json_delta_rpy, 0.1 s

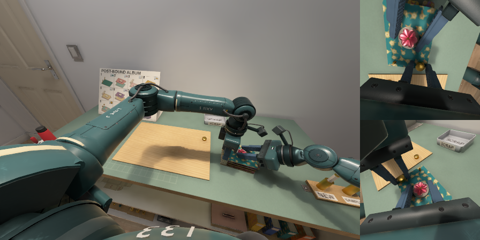R 513 -26 58, 19 80 -56, 97 -23 0, 40. L 473 31 55, -1 0 -100, -100 -7 1, 30. Base. Head 29 36. Camera 106 42 453, 71 39 -59, 49 -87 0

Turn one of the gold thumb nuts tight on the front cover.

{"right": {"grip": 0.28}, "left": {"rotation": {"roll": 0.0, "pitch": 0.0, "yaw": 11.2}}}
